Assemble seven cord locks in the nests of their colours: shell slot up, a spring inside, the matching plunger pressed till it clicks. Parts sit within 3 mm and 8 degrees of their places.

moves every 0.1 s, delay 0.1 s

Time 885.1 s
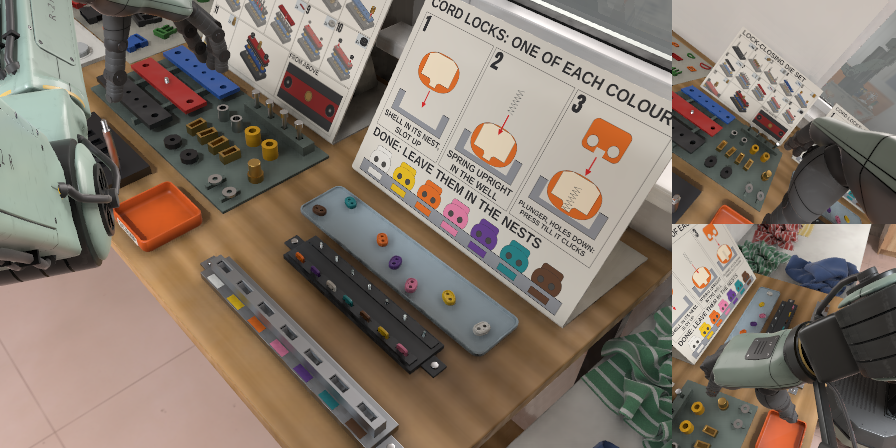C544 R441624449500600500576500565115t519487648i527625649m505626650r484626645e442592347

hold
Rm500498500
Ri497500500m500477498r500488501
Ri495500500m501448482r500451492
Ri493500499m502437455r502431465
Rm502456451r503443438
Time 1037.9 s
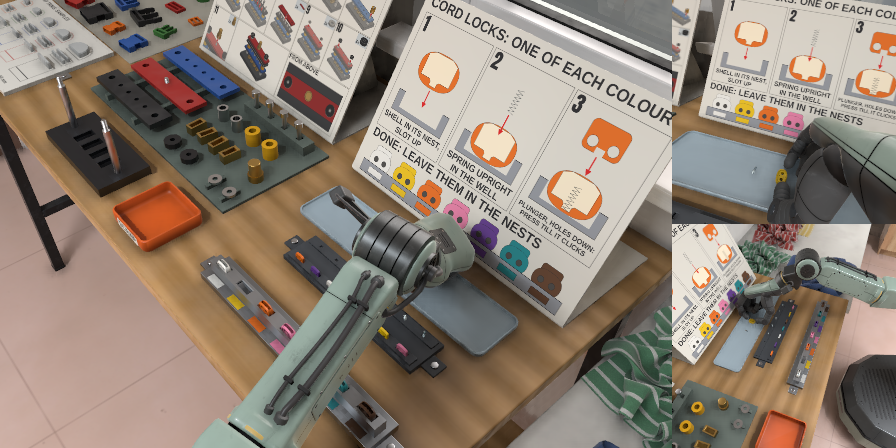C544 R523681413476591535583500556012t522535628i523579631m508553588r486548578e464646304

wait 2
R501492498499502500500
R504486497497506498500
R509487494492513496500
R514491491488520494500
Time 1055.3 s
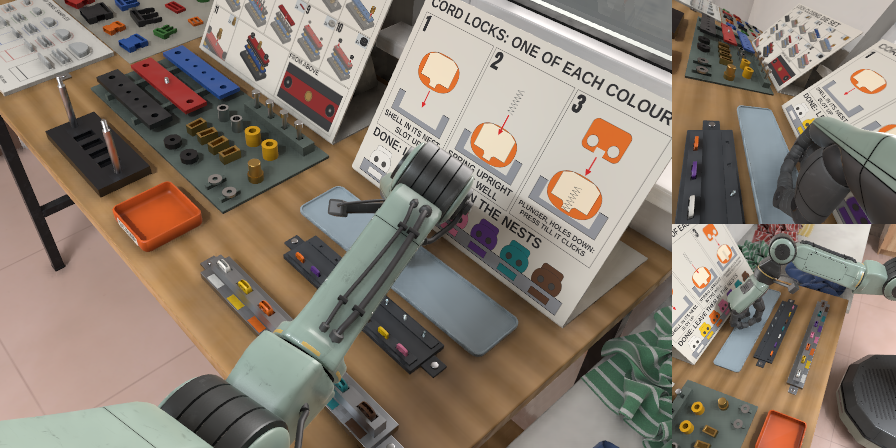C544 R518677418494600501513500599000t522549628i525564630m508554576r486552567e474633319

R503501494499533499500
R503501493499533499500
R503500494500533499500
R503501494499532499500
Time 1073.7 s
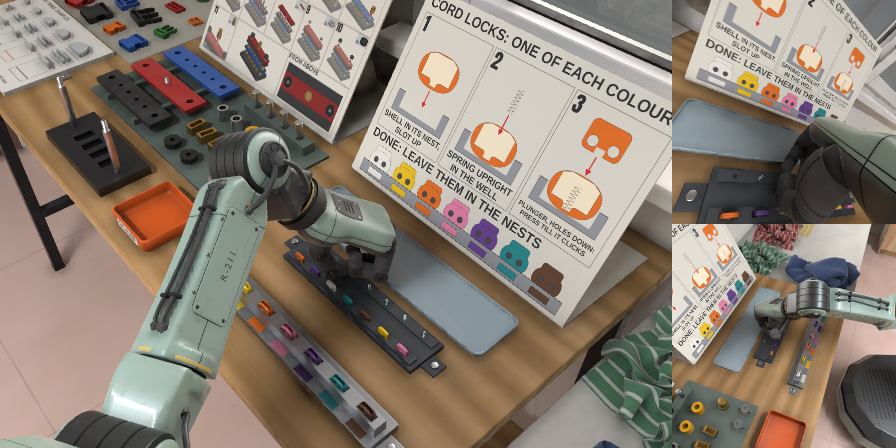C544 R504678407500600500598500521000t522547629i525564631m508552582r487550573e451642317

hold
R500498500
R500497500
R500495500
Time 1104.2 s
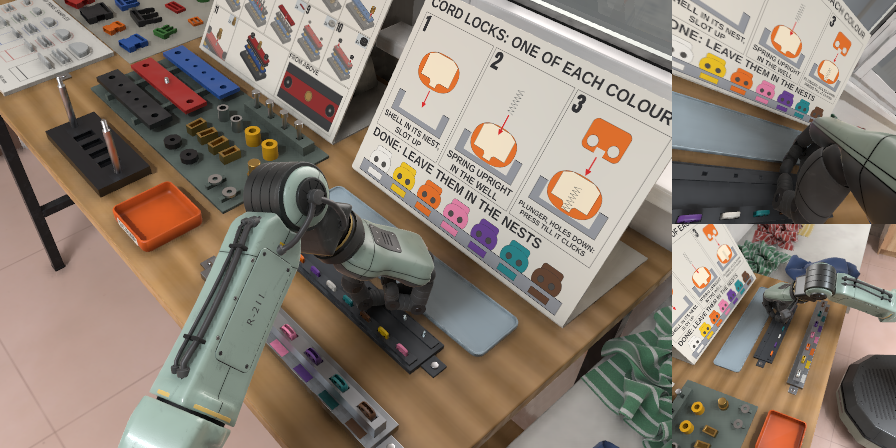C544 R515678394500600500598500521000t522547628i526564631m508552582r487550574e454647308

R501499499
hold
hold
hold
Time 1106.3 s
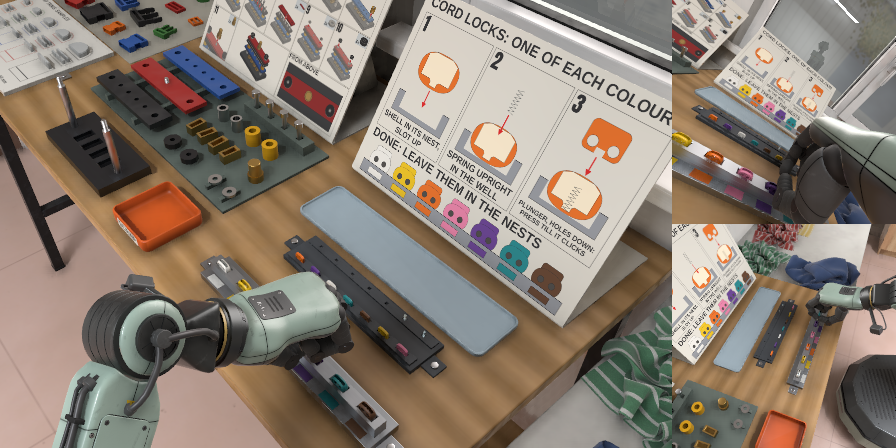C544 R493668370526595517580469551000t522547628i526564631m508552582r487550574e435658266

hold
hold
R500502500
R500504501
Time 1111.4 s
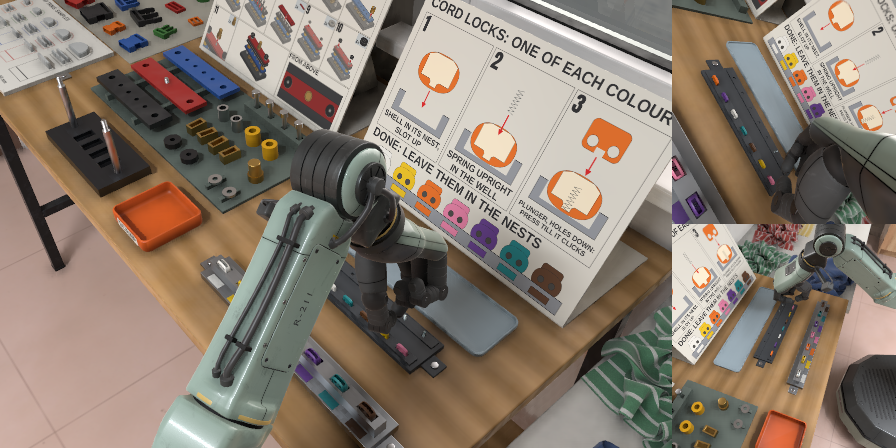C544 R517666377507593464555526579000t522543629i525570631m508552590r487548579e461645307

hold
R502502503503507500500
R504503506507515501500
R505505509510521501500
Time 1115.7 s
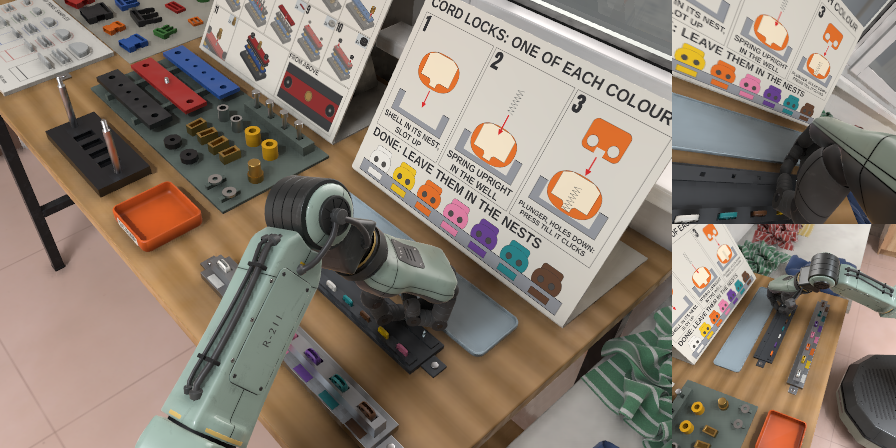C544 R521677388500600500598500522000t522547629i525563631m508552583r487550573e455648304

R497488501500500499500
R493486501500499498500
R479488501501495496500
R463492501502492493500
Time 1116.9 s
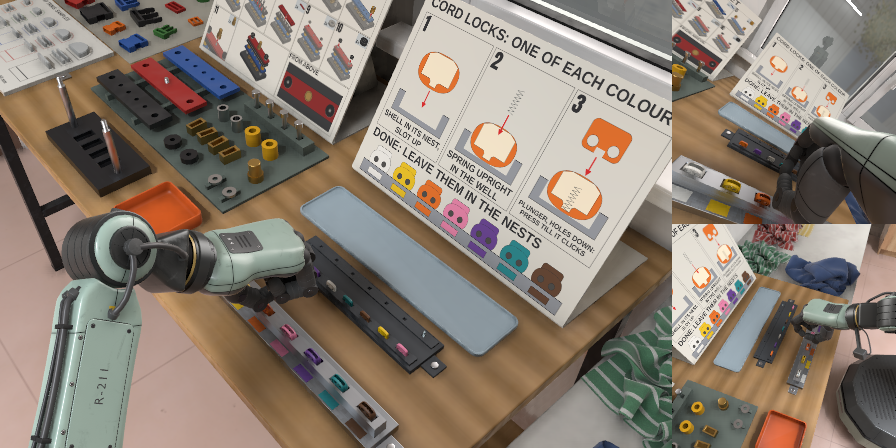C544 R480667389524596514583472549000t522547629i525563631m508552583r487550573e437656285

R493505500500498499500
R498502500500499500500
hold
hold
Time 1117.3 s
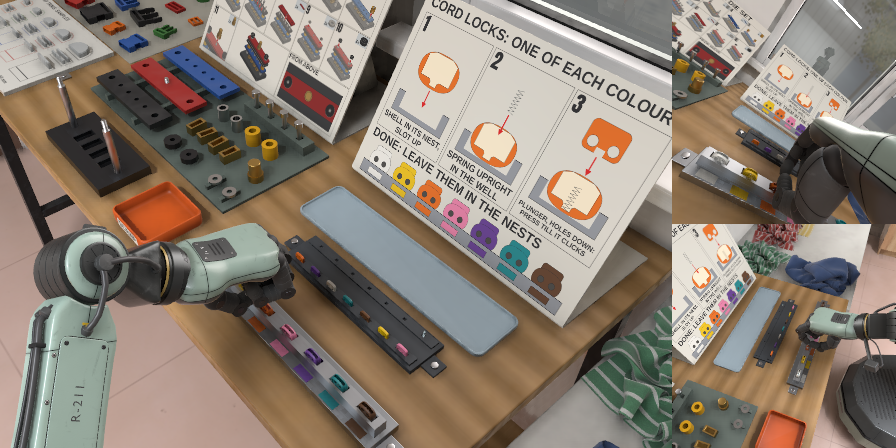C544 R476668390526595517580469551000t522547629i525563631m508552583r487550573e436657282

R500502500
R500504500
R500505500
R500504500
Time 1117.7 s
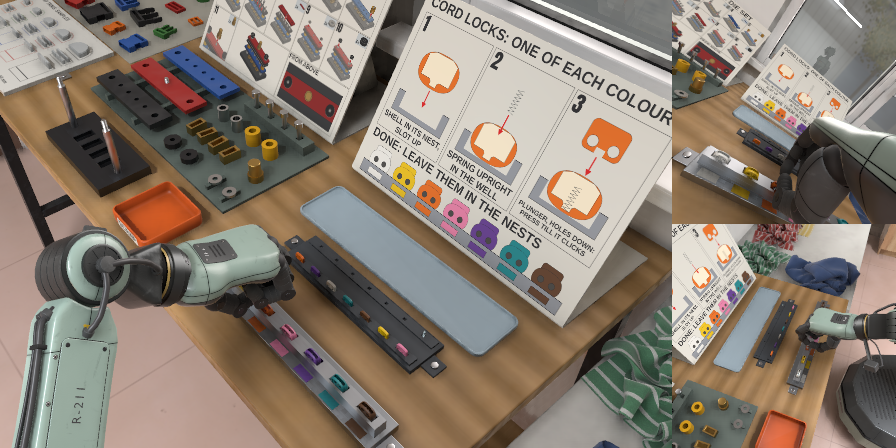C544 R476669390526595517580469551000t522547629i525563631m508552583r487550573e436657281

R499503500
R499502499
hold
R499501499
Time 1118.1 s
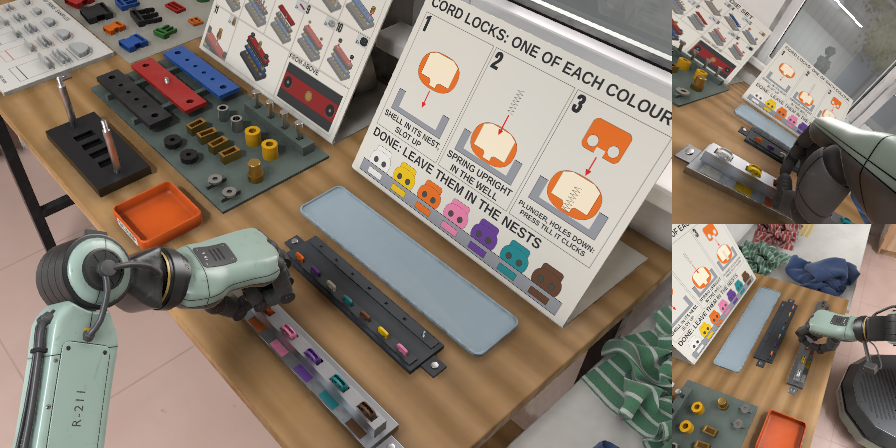C544 R476670390526595517580469551000t522547629i525563631m508552583r487550573e436657281

hold
R500500500499500501500
R501500500497500505500
R502501501494500509500
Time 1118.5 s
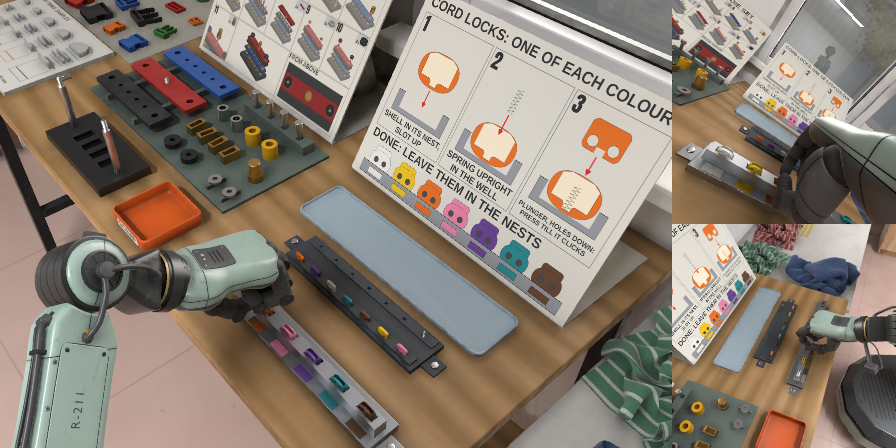C544 R475671389526595517580469552000t522547629i525563631m508552583r487550573e435657281

R502500502493500511500
R502500503492500512500
R502500503492500512500
R503500502493500511500
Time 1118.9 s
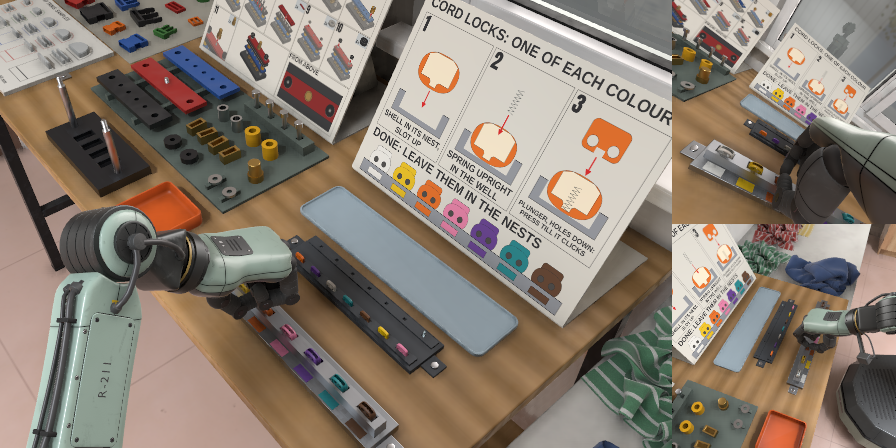C544 R475671389510599507583488554000t522547629i525563631m508552583r487550573e438655289

R502500501
R501500500498500502500
hold
hold
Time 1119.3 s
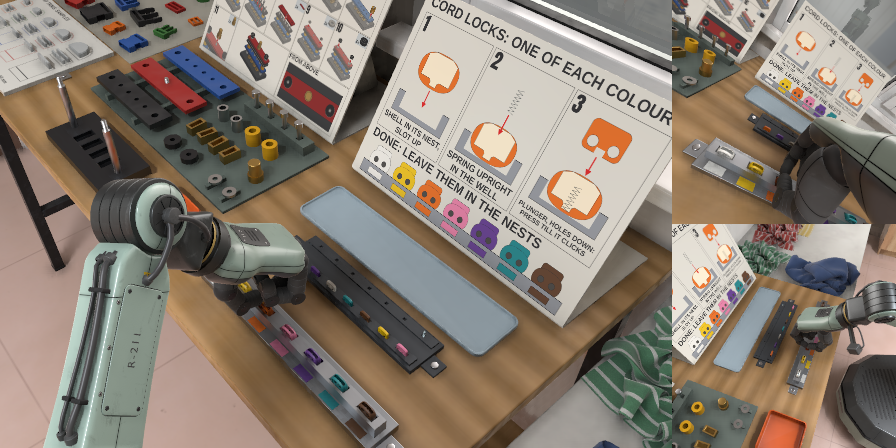C544 R476672390500600500584500554000t522547629i525563631m508552583r487550573e440654294

hold
R500501500
R500502500
hold
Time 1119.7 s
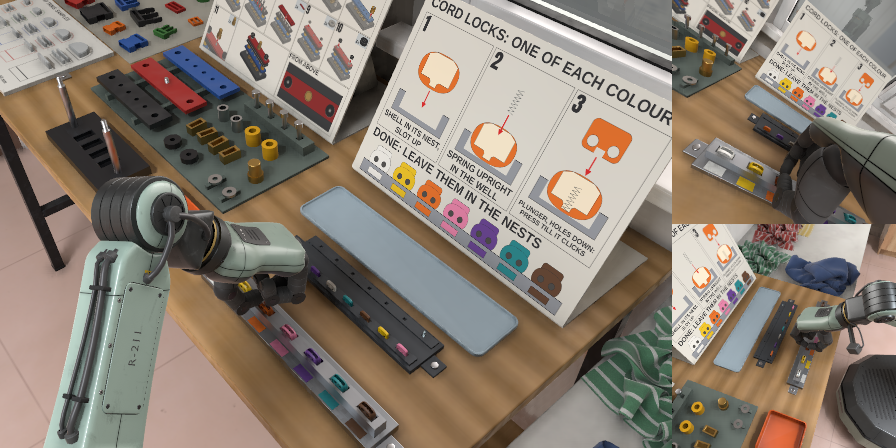C544 R476672390500600500584500554000t522547629i525563631m508552583r487550573e440654294

hold
R501500499
R501500498
R501500498
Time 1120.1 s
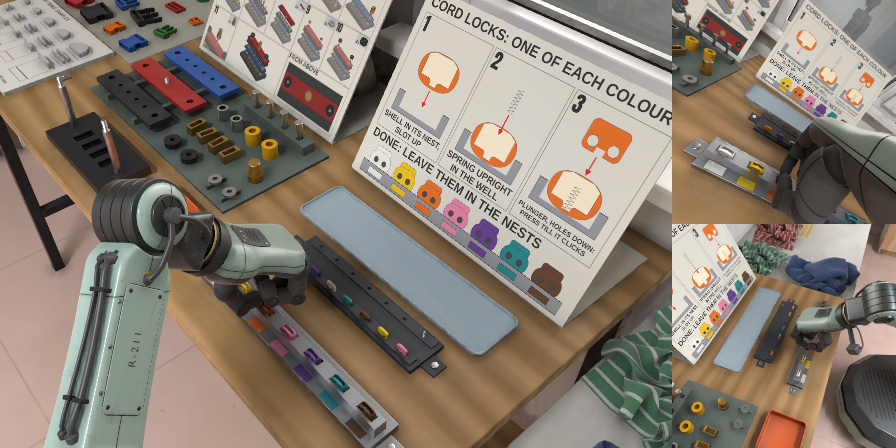C544 R476672390500600500584500554000t522547629i525563631m508552583r487550573e440654294

R501500499
R501500499
hold
hold
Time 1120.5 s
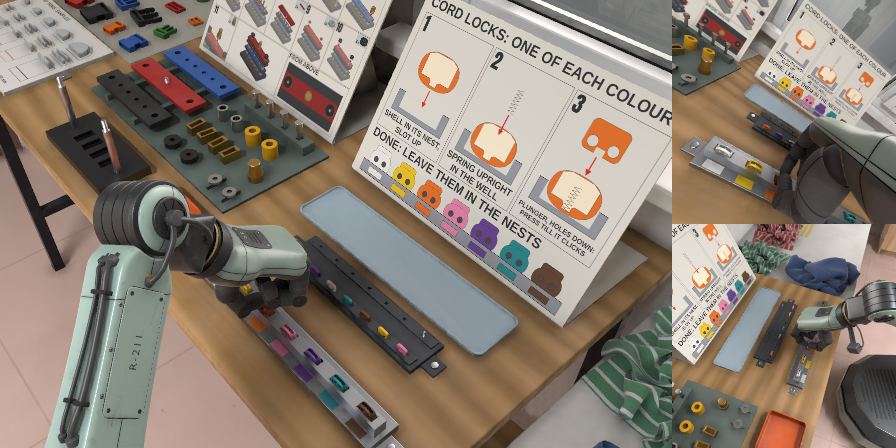C544 R476672389500600500584500554000t522547629i525563631m508552583r487550573e440654294

hold
hold
R500499500
R500497500
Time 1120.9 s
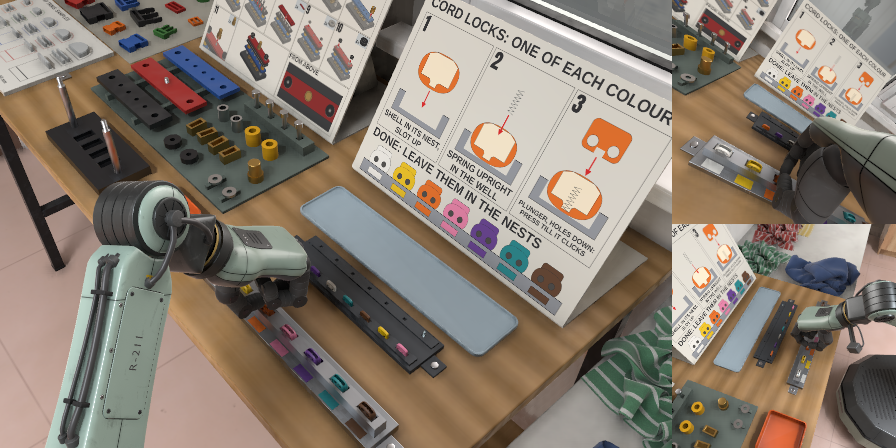C544 R476672389500600500584500554000t522547629i525563631m508552583r487550573e440654294

R500496500
R500495500
R501494500
R507493501
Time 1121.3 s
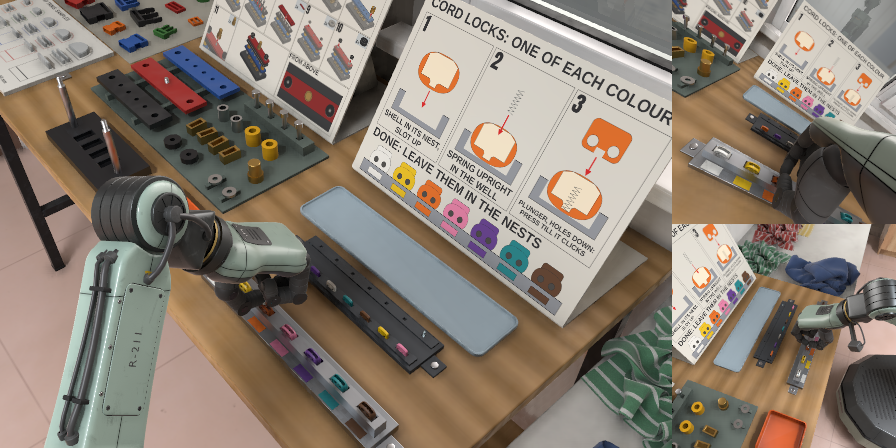C544 R476670389500600500584500554000t522547629i525563631m508552583r487550573e440654294

R516494501501498500500
R531498502500496500500
R545503502500495500500
R552506503500494500500
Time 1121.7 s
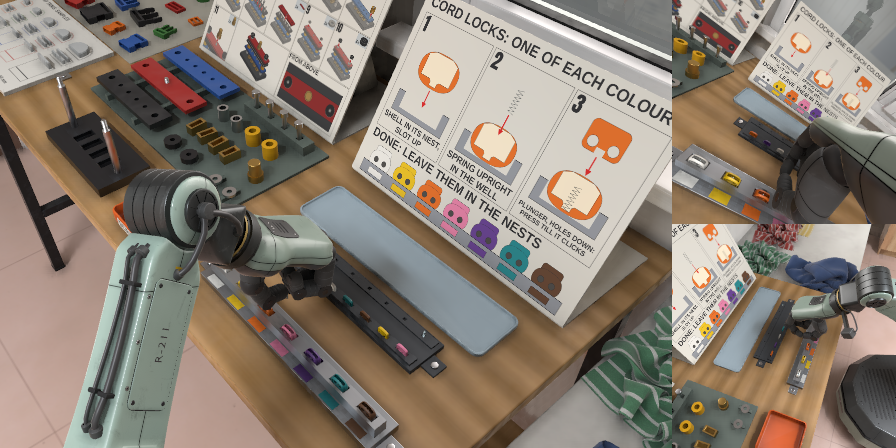C544 R486669390500600500582500558000t522547629i525563631m508552583r487550573e443653296

R551506503501494500500
R540505501501495500500
R527504501501497499500
R513502500
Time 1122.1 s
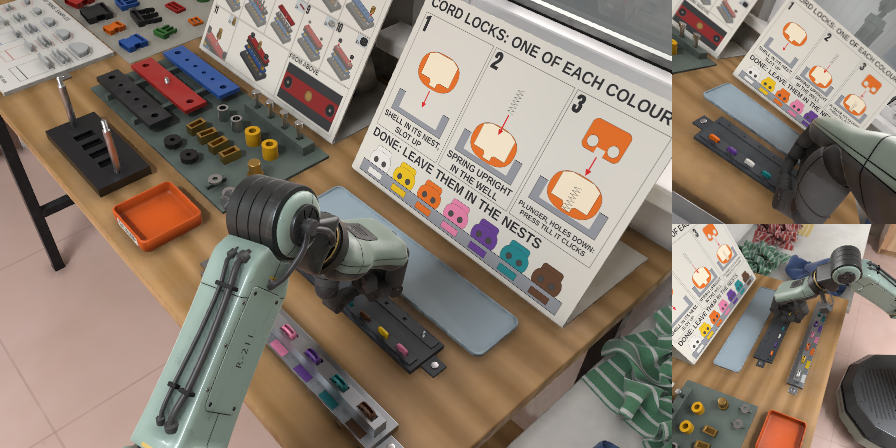C544 R506671391499600500577501564000t522547629i525563631m508552583r487550573e451651298

R504501500
hold
hold
R497497491501501498500
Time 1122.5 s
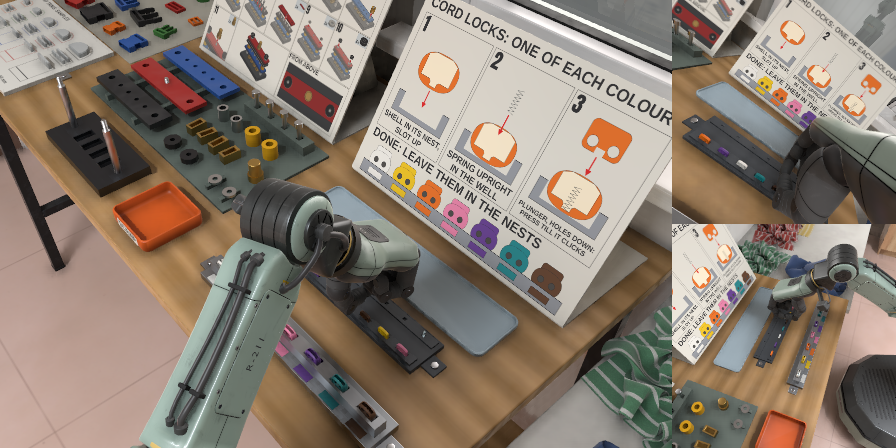C544 R508672391500600500577500564000t522547629i525563631m508552583r487550573e452651298

R494494480503502495500
R490493467506504492500
R488493457508505490500
R487493454508505490500
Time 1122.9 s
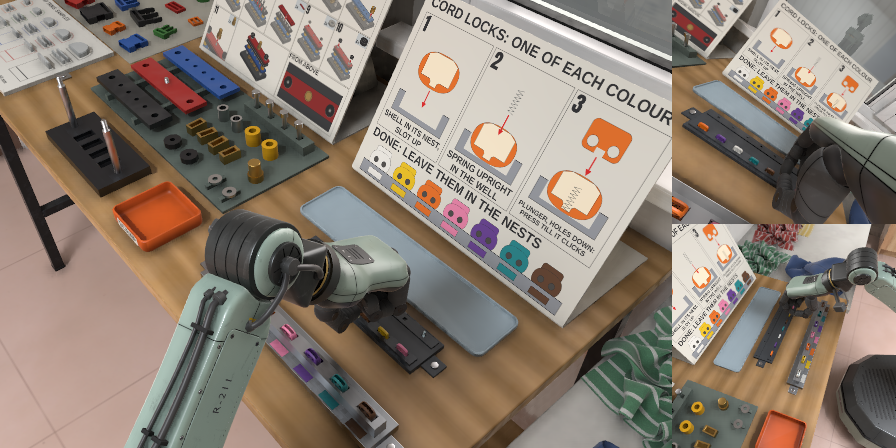C544 R505669380509599507579489560000t522547629i525563631m508552583r487550573e447655289

R486493454508505489500
R489497462506505491500
R493503475504504494500
R496505487
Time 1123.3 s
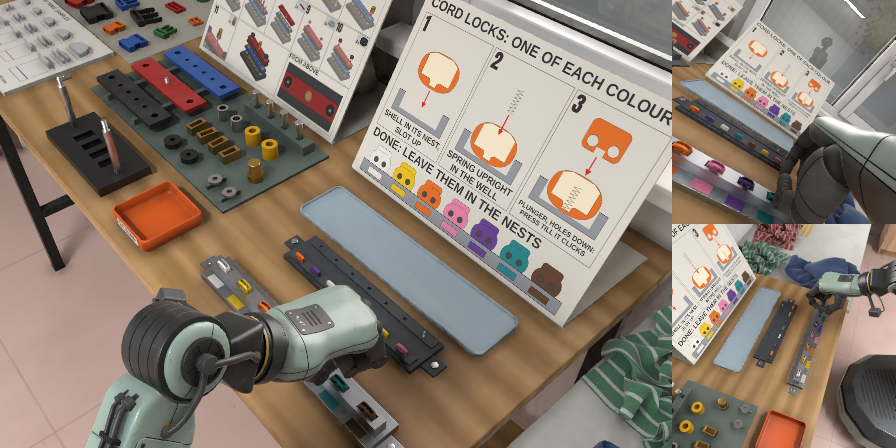C544 R501667363524596516580471552000t522547629i525563631m508552583r487550573e435658265

R499504495500500499500
hold
R500500500
hold
R500501500
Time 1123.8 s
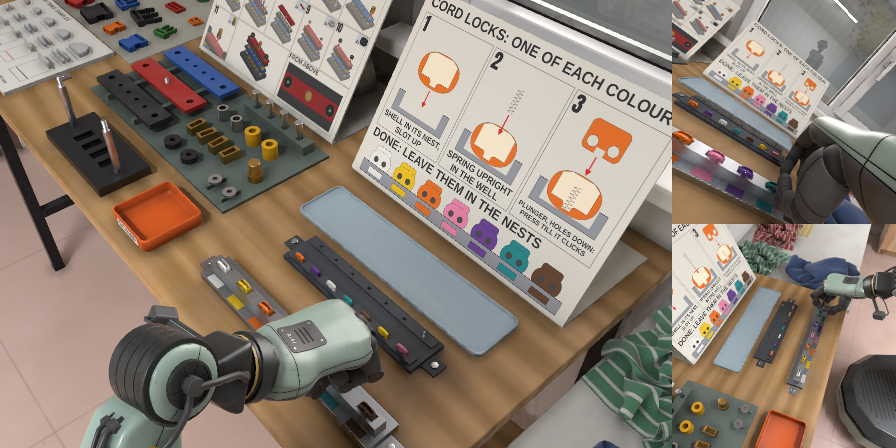C544 R500668361526595517580469552000t522547629i525563631m508552583r487550573e433658260

R500504500
R500505500
R500505500
R499504500
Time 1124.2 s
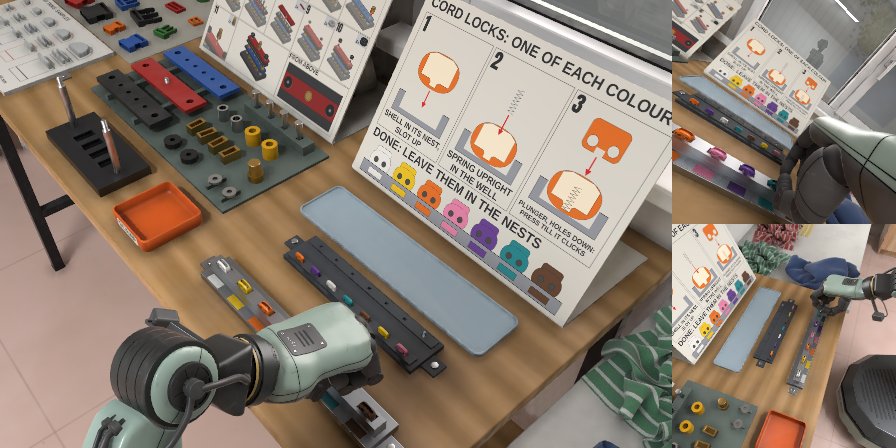C544 R500669361526595517580469552000t522547629i525563631m508552583r487550573e433658259

hold
R499501499
R499501499
R499501499
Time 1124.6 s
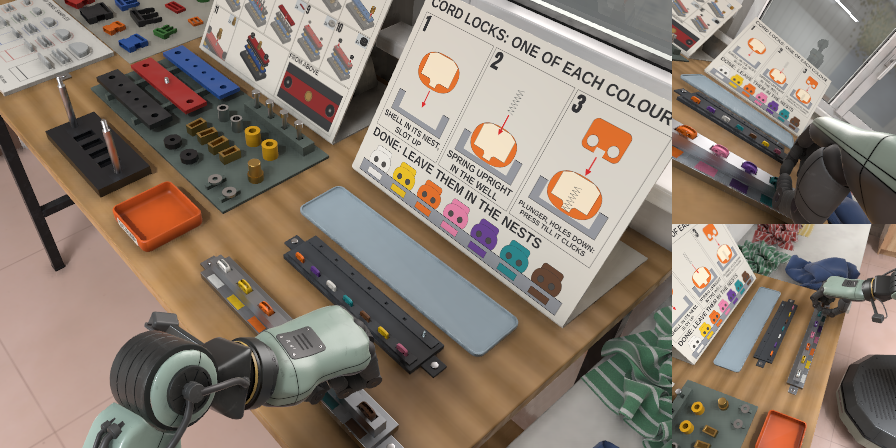C544 R500670361526595517580469552000t522547629i525563631m508552583r487550573e432658258

R499500499
R500500500498501503500
R502500501495501507500
R503501502493500510500
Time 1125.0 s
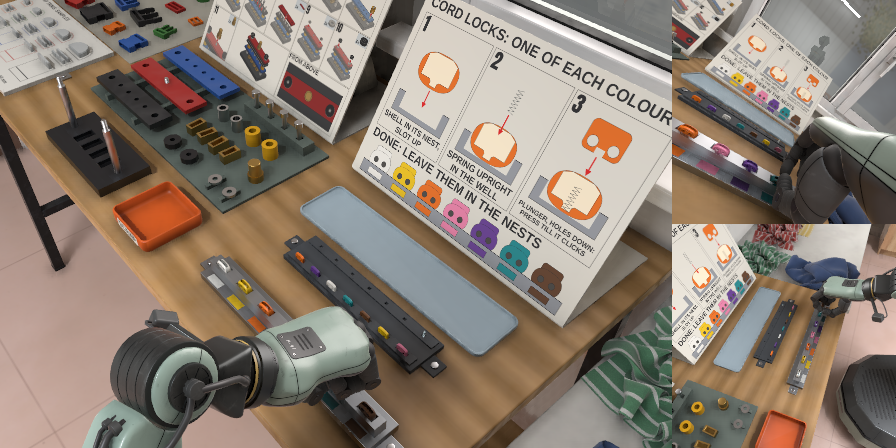C544 R500671360523596515581473552000t522547629i525563631m508552583r487550573e433658259

R503501502492499512500
R503501502492500512500
R503501502492500512500
R502502502494500509500
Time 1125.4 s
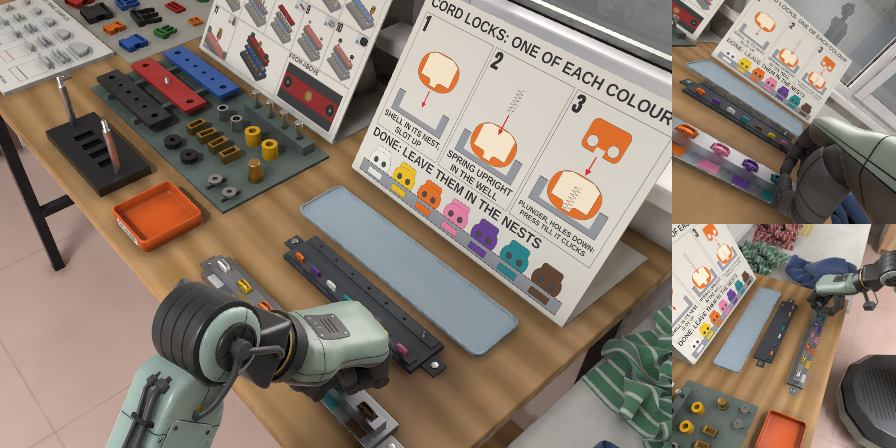C544 R500672361506600504584493554000t522547629i525563631m508552583r487550573e438658270

R501502501
R500502500
hold
hold
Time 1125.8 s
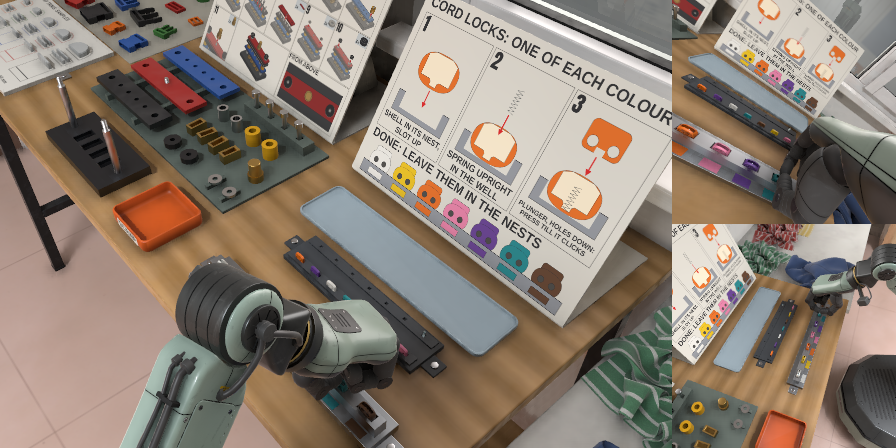C544 R500672361500600500584500554000t522547629i525563631m508552583r487550573e441658275

hold
hold
hold
hold
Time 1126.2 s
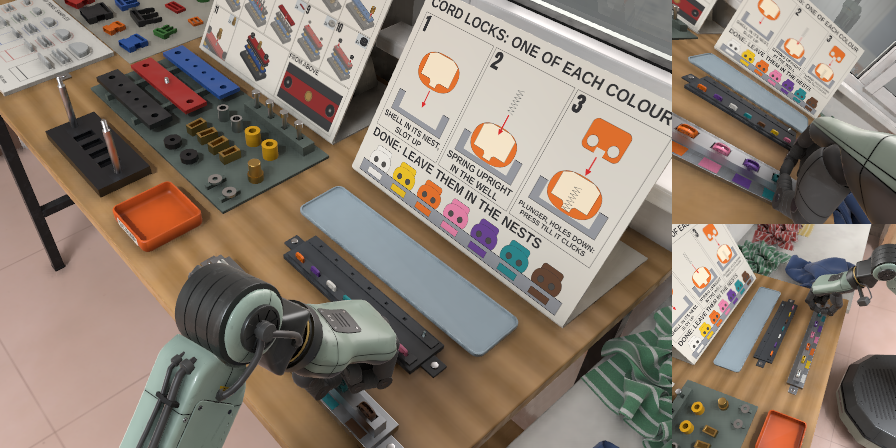C544 R500672361500600500584500554000t522547629i525563631m508552583r487550573e441658275

hold
hold
Rt500501499i500499499
Rt500501500i500499500
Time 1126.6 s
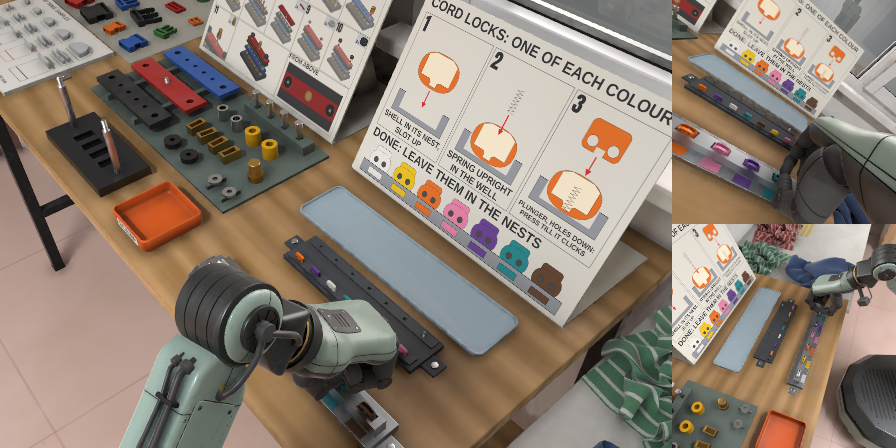C544 R500672361500600500584500554000t522547629i525563631m508552583r487550573e441658275

Rt500499500i500501500
hold
Rt500498500i500502500
Rt500496500i499505500m500500502r500500502
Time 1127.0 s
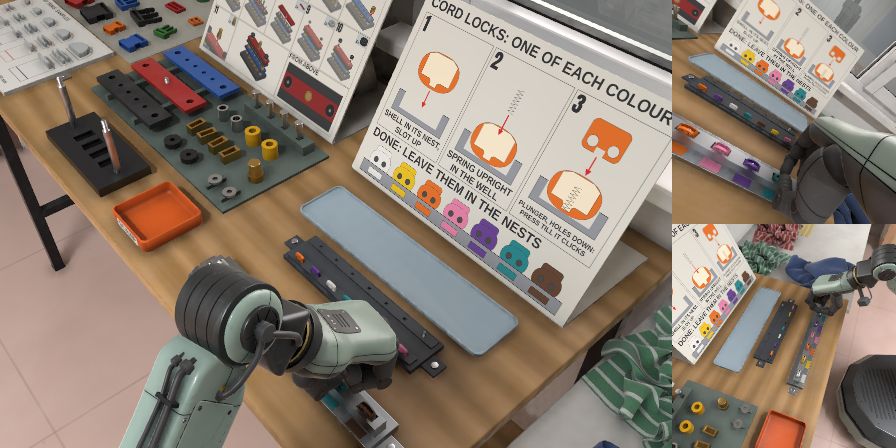C544 R500672361500600500584500554000t522546629i525564631m508552583r487550573e441658275

Rt500495500i499505500
Rm500500502
Rt500499500m500500503r500499503
Rt500502500r500499503
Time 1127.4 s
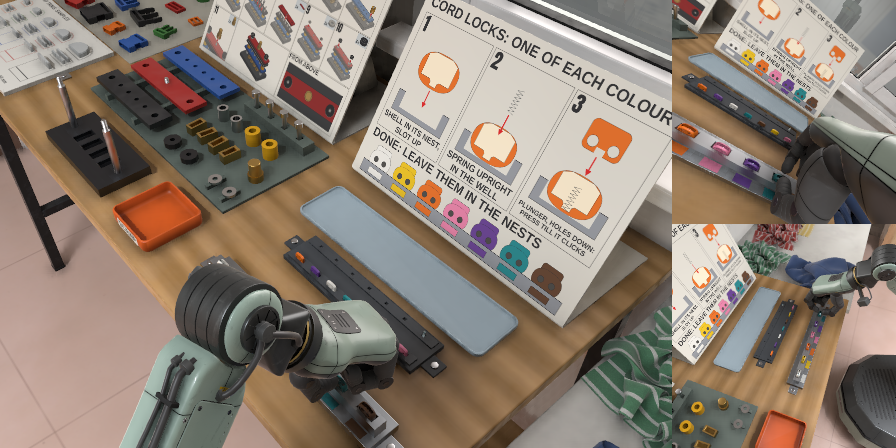C544 R500673361500600500584500554000t522541629i524569631m508552585r487549575e441658275

Rm500500503r500499503
Rr500500502
Rm500500502
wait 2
R508497500500499500500
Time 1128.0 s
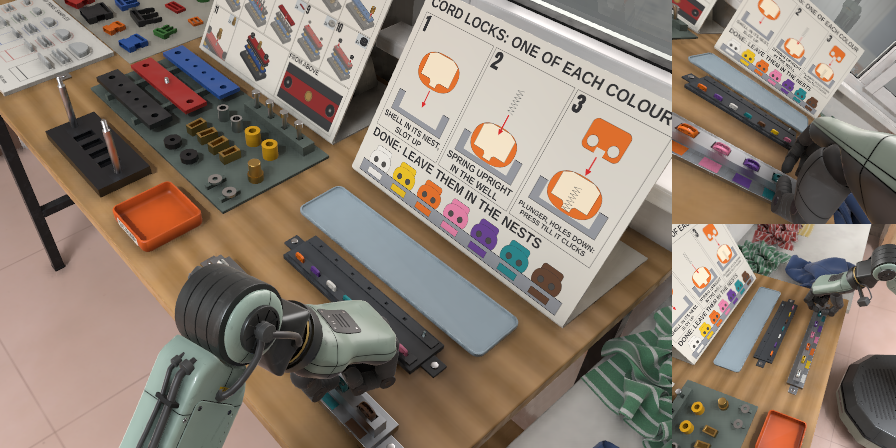C544 R500673361500600500584500554000t522543629i524570631m508552589r487549579e441658275

R518495501500498500500
R533500503500496500500
R545506504500494500500
R550509504500494500500
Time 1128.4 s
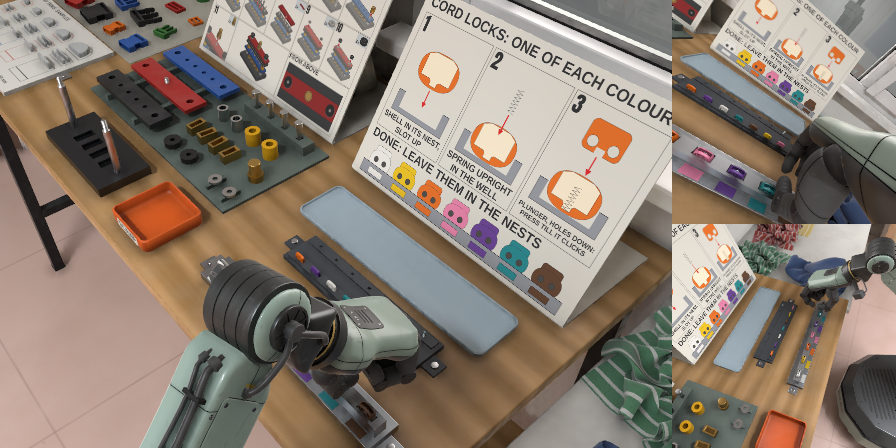C544 R508672361500600500582500557000t522543629i524570631m508552589r487549579e444657279

R549509504501495500500
R538508503501496499500
R525506501501497499500
R512503501
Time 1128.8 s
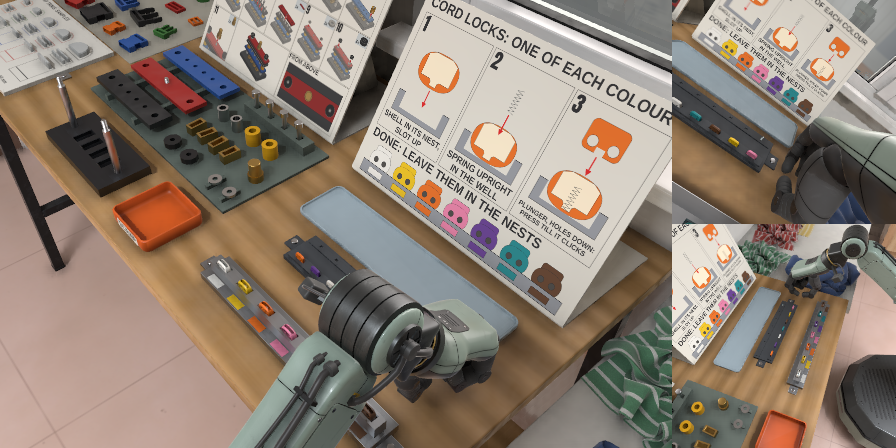C544 R528676363499600500577501563000t522543629i524570631m508552589r487549579e454655284

hold
R500500500500500499500
hold
R499500501
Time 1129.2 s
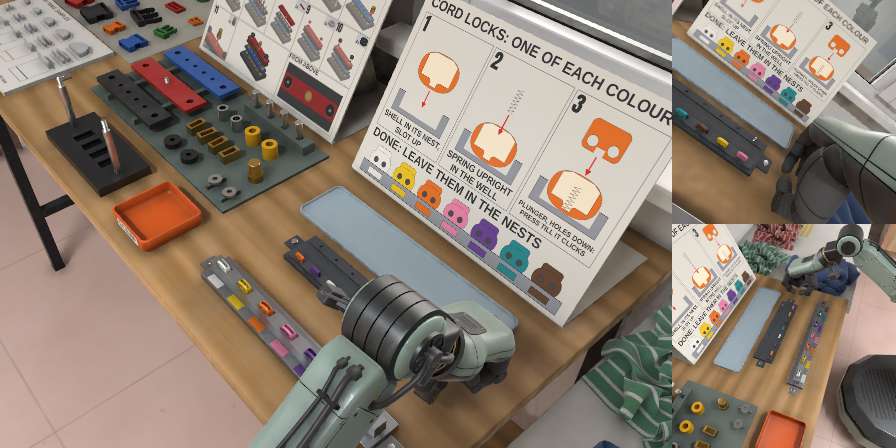C544 R531676363500600500576500565000t522543629i524570631m508552589r487549579e455654285

R498499506500505500500
R496497513500510500500
R494495522500516500500
R493495528500522500500
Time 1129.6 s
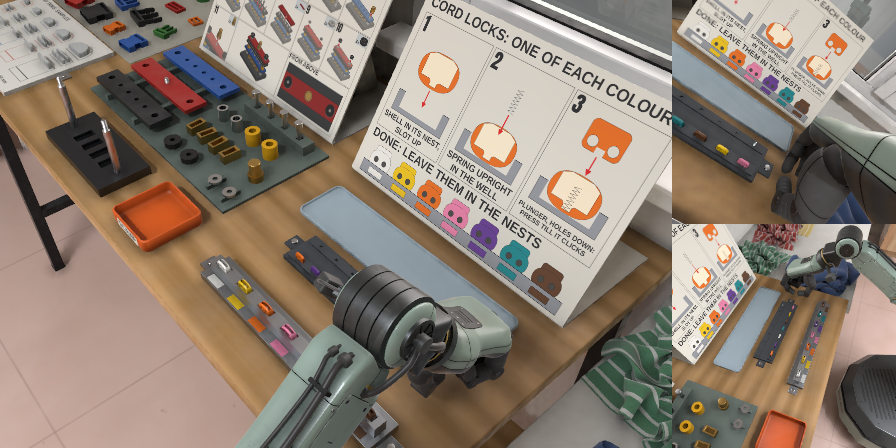C544 R530676366500600500581500559000t522543629i524570631m508552589r487549579e455654287

R492495530500523499500
R492496529500521499500
R494500521500516500500
R496504511500509500500
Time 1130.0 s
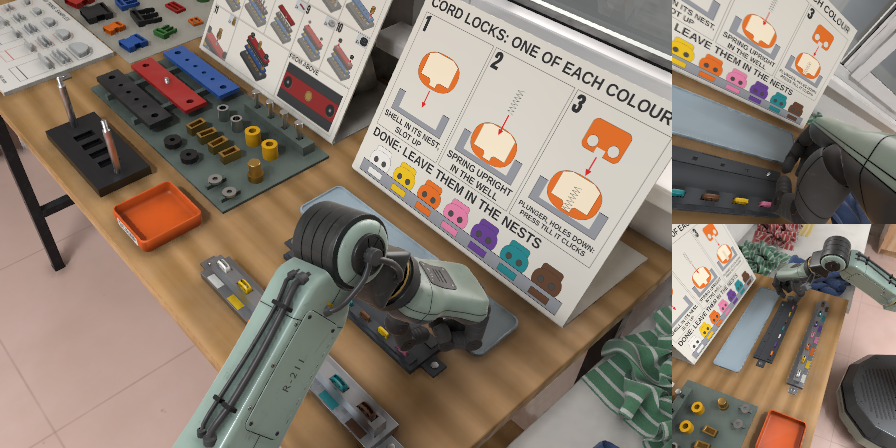C544 R527674378500600500596500529000t522543629i524570631m508552589r487549579e456650298

R499504504
R500501501
R500500500500500500500
hold
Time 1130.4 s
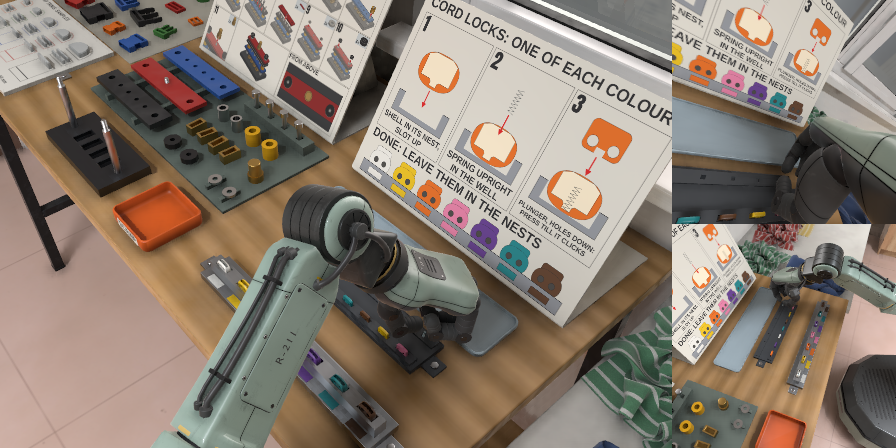C544 R526675381500600500598500521000t522543629i524570631m508552589r487549579e456649301

R500501500
R500505500
R500510500
hold
R500502500
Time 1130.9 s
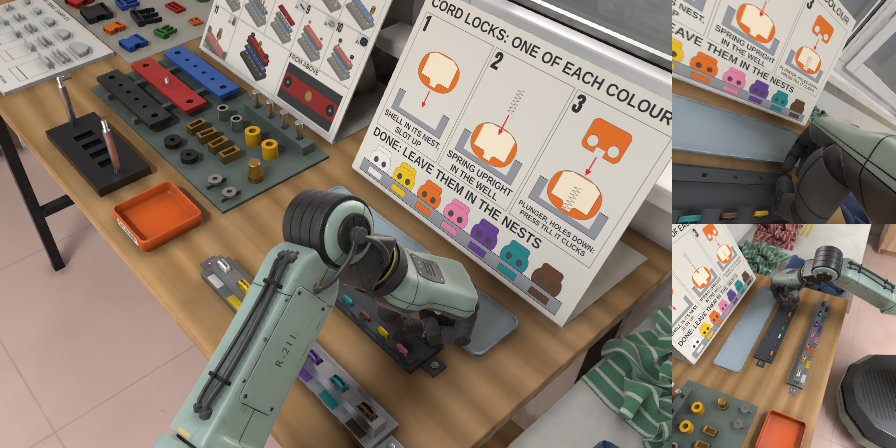C544 R526678382500600500598500521000t522543629i524570631m508552589r487549579e456649301

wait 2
Rt500503500i500496500
Rt500505500i501495500
Ri501495500
Rt500504500i500496500
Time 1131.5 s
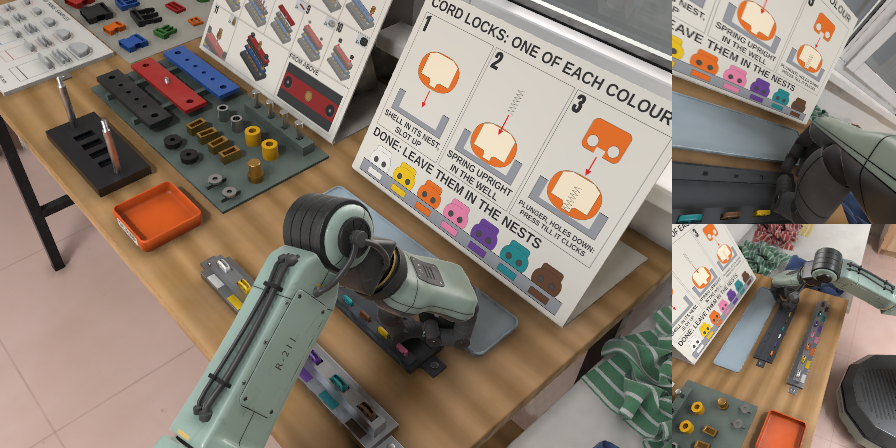C544 R526678382500600500598500521000t522546629i525566631m508552589r487549579e456649301

Rt500500499i500498499
Rt500501499i500497498m500501498r500500498
Rm500500496r500500496
Rt501503499
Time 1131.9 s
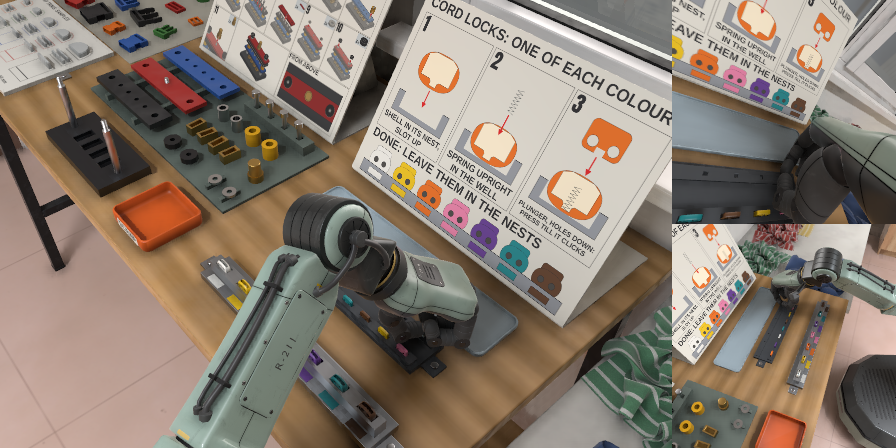C544 R526678382500600500598500521000t522547629i525564631m508552589r487549579e456649301

Rm500500496r500500497
Rr500501498
Rm500500498r500501498
Rm500500499
